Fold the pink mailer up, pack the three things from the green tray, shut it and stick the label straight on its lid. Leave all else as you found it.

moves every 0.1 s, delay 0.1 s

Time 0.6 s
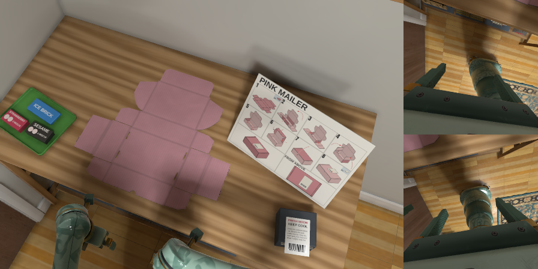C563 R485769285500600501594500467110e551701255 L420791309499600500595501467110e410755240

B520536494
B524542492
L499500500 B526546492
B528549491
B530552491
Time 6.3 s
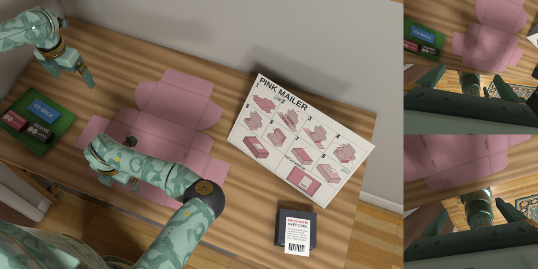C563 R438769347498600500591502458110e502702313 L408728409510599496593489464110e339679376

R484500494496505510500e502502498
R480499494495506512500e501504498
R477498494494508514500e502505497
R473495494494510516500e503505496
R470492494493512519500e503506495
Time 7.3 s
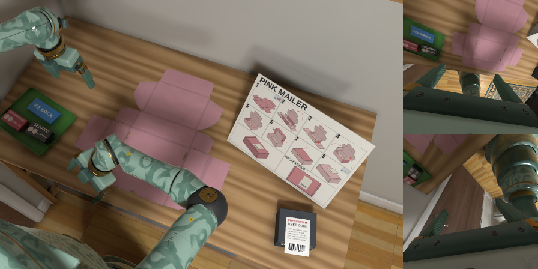C563 R411762343440579489557532424110e504706310 L408728409510599496593489464110e339679376

R475466521483527527500e504509492
R481464529481529528500e503510492
R489464536479532529500e503511491
R499466544477535529500e504511491
R511471550475537528500e504512490
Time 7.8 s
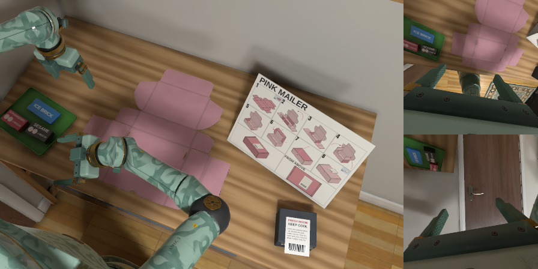C563 R399743356408539509496514401110e505711306 L408728409510599496593489464110e339679376

R524479554474538528500e504512489
R536488556472539528500e503511490
R547500555470540527500
R557510552467542526500
R565517545467541526500
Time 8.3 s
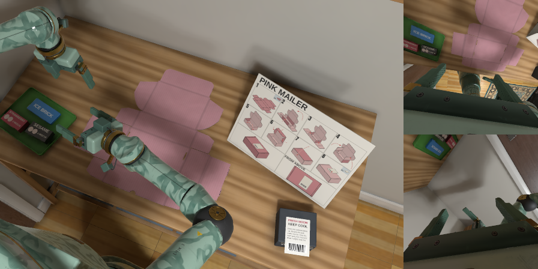C563 R413734385421512560443449436110e507716302 L408728409510599496593489464110e339679376

R571522537467541527500e505502493
R575525529467541527500e506499495
R575524521468541527500e507492499
R573519513470541529500e508487502
R571514506473542529500e509483503
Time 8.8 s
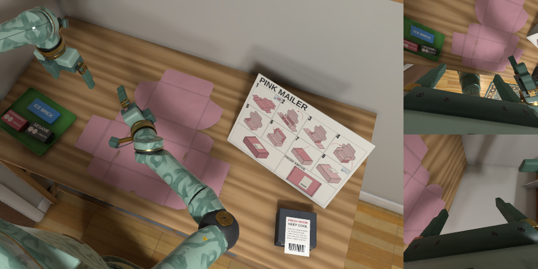C563 R450746405470535589466409524110e511714300 L408728409510599496593489464110e339679376

R565509498476542528500e508481504
R560504492477542528500e508478504
R551500486480540527500e508478504
R545497481481540526500e508478503
R537495478482538523500e506479503
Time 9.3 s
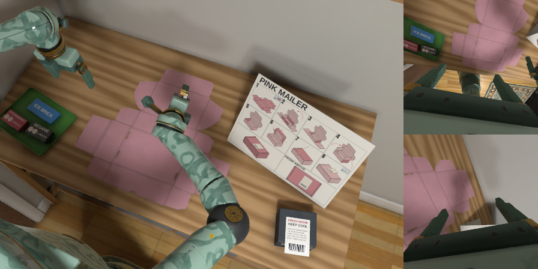C563 R484751404506568573547434558110e515704301 L408728409510599496593489464110e339679376

R529491476483535521500e505479503
R522488475484533520500e505479503
R516486474485531518500e505481501
R513485474486529516500e504482502
R509483476487525514500
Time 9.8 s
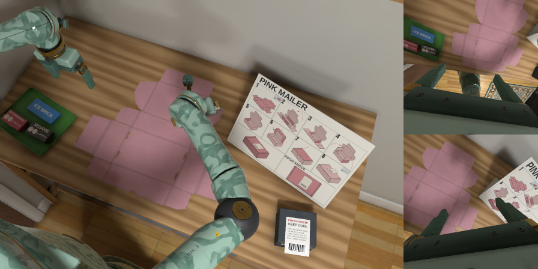C563 R498746392511591541594478524110e519694301 L408728409510599496593489464110e339679376

R505482478487522513500
R503480479488521512500
R501481481490518510500
R501482483491515508500e502489500
R500483485491513507500e501491499
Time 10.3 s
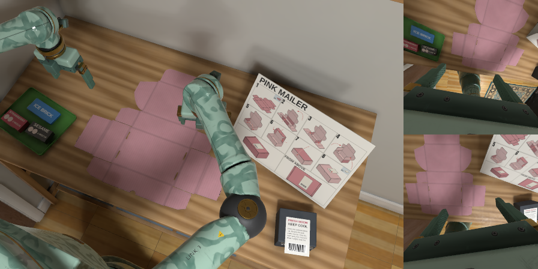C563 R501737380500598517599502486110e521685301 L408728409510599496593489464110e339679376

R499485488493511506500e501493499
R499487490494508505500e500494501
R500489492495507504500
R499491494497505503500
R499495496498503502500
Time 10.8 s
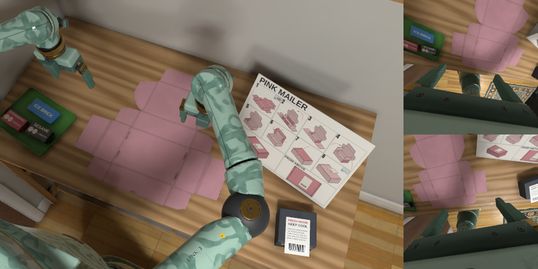C563 R501730374492600506594509467110e522681300 L408728409510599496593489464110e339679376

R500497498
R500499499
hold
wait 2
L500500499
R500503500e500505501 L500504499e501503500
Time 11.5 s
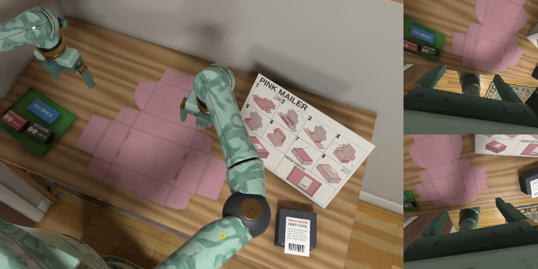C563 R501728373490599504593510464110e522680300 L408728409510599496593489464110e339679376

R500509500e500509501 L500509500e500508501
R500514500e501513501 L500513500e500513502
R500517500e502516501 L499517500e500516502
R500521499e502519501 L499521500e499518502
R500521499e502519501 L500521499e500518502
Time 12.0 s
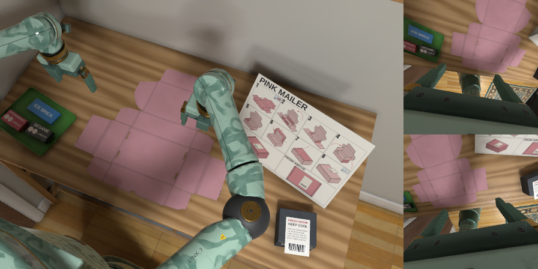C563 R501734373490599504593510464110e523686300 L408734409510599496593489465110e339684376

R499518499e502516501 L500518499e500516502
R500515499e502515501 L500515499e500515503
R500516500e502516501 L500516500e500517503
R500518500e502517502 L500518500e500518503
R500517500e503517501 L500517500e500517503
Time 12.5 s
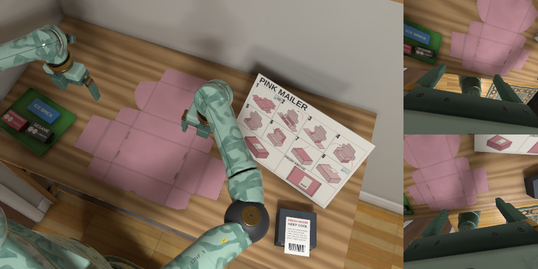C563 R501745373490599504593510464110e524695300 L408745409510599496593489464110e338694377

R499518499e503519501 L499518499e500518503
R499517499e503518502 L499517499e500517503
R500518500499500500500e503518502 L500518500499500500500e500518503
R500521500e503520502 L500521500e500521504
R500523500e504522501 L500523500e499522504
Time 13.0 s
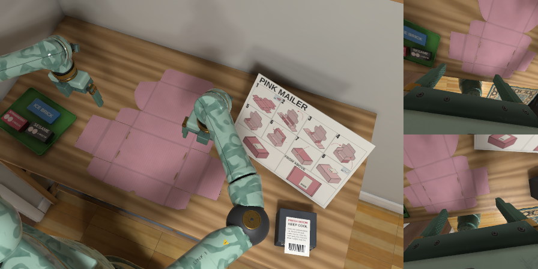C563 R501755373490599503593510464110e525705301 L408755409510599496593489464110e338703379

R500520500e505521500 L500520499e499521504
R500520499e505521501 L499520499e499522504
R500521499e505521501 L499521499e499522504
R500522500e505521501 L500522500e499521504
R500521500e505521501 L500522500e499521504
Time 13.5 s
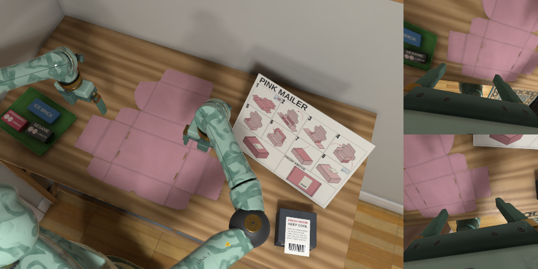C563 R501767373490599503593510464110e528717302 L408767409510599495593489464110e337715381

R500520499e505520501 L500520499e499520504
R500518499e505519501 L500518499e499519504
R500519499e505519501 L500519499e499519504
R499519500e505518501 L499519499e499519504
R499517500e505517502 L499517500e499517504
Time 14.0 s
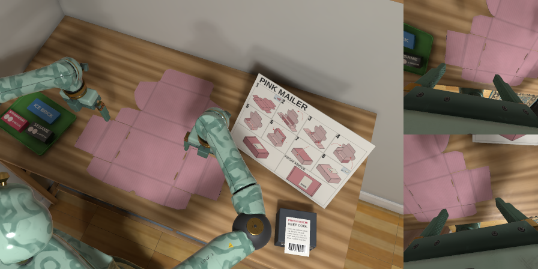C563 R502778373490599503593510464110e530728303 L408778409510599495593489464110e336726383

R500517499e506517501 L500517500e499517505
R500518499e506519501 L500519499e499519505
R500518499e506518501 L500518499e498519505
R499514500e506515501 L499514499e498517505
R499509499e505511501 L499509499501500500500e499513504
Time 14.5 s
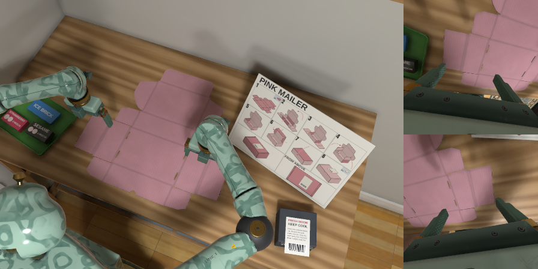C563 R501788373490599503593510464110e533737304 L408788409510599496593489464110e335736385

R499505499501500500500e503505500 L500504499
R500500499 L500500499
hold
hold
hold
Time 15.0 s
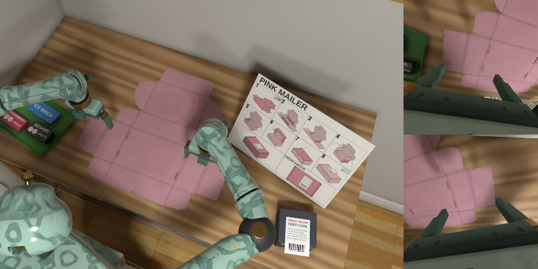C563 R501790373490599504593510464110e535740304 L408790409510599497593489464110e334739386

hold
R501506506500500500460 L502506506500500500460
R503514515500500500460 L506514514500500500460
R506525528499500500460 L511527526500500500460
R509534539500500500463 L516537537500500500463
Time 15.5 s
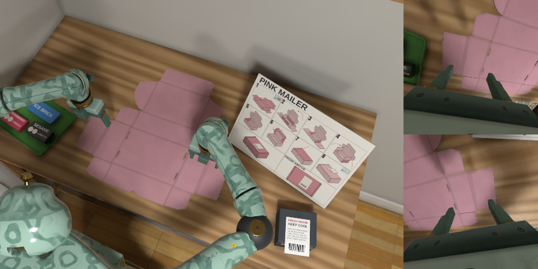C563 R502793376490599504593510464070e533742306 L409793412510599496593489464070e336741387

R510541545 L518542542
R510541545 L518543542
R508536535 L515538534
R505529525 L511531524
R502521513501500499500 L506522512
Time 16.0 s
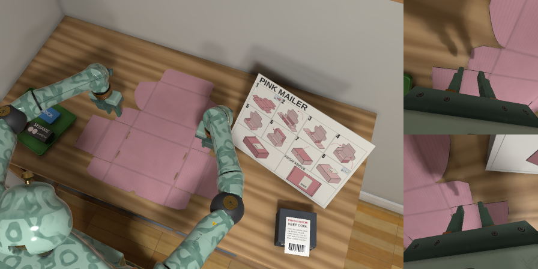C563 R506813398489599502593511464033e516753324 L417815432509599495593489464033e356753389

R500515505 L503515504
R499508501 L501509500
R499505500 L501505499501499500500
L501504499
hold
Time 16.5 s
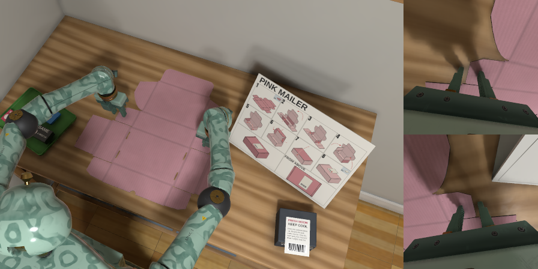C563 R506821401490599503593510464033e509757327 L419822435509600496593490465033e362757388

hold
R496502502 L504504497
R492502504 L508503495
R489502506 L512502494499501499500
R489502506 L512501494
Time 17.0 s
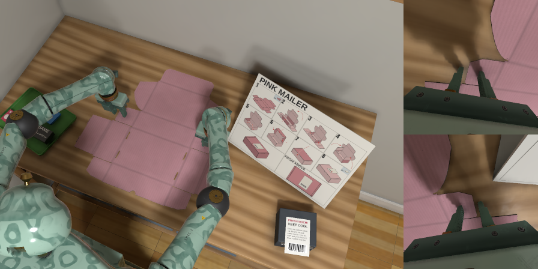C563 R505821402491600503593509464034e508757328 L420822435508600497593491465034e363757388

R493500503 L508499496
R493497503 L507497496
R493492503 L508492496
R492487503 L508487495
R490484503 L509483495
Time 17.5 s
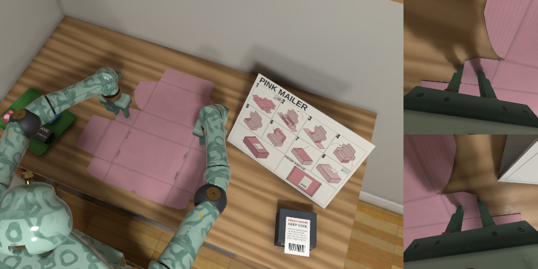C563 R504820403492600502593508464035e506756329 L422821434507600497593492464035e364757388

R488483504 L510483494
R485483505502500504500 L513482493498500496500
R483482506502500505500 L516482492498501495500
R480483508503499507500 L519483491497501493500
R477486509504499510500 L521486490496500490500
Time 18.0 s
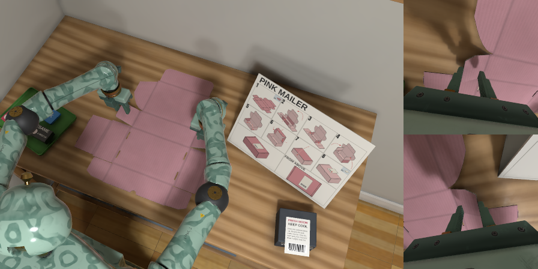C563 R501810404491600503593510463035e507752330 L425811433509600497593490465035e364752389

R475490510505500513500 L523490489494500488500
R473494511506500515500 L525494489493501486500
R472499511506499515500 L526499488493501485500
R472505511505499515500 L526504488493500486500
R473511511505500515500 L526510488493500487500
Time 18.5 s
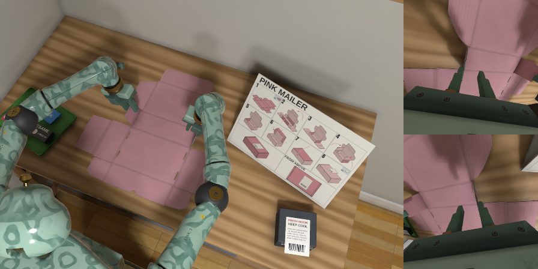C563 R490801408472595512589530466033e507751330 L436803429529595490589469466033e364752389

R477517510504500512500 L524516489494500489500e503514498
R480521509503500509500 L521521491496500491500
R481515507503500506500 L518514492498500493500
R485517503 L512516492
R491519502 L509520495
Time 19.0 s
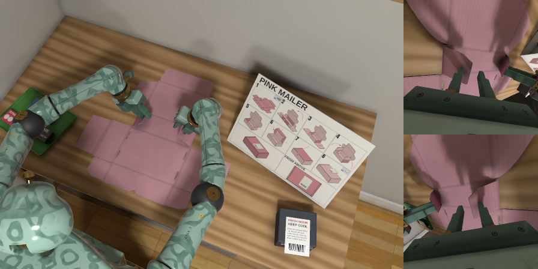C563 R478808413454587517582549469033e503758331 L448809424546587482581451469033e367759388

R496518502500500501500 L505519499
R499515500 L501515500
R499510499 L500509499
R500507498500501500500 L500506498500501500500
R501507492500505500500e520505488 L503506494500505500500
